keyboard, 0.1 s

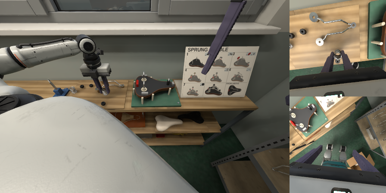R 194 114 152, 0 100 0, 75 0 -67, 128. L -239 397 423, 0 100 0, 100 0 2, 30. Base. Camera 467, 0 73 69, 100 0 0

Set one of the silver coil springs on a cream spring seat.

L> d22 r13 w2 x29
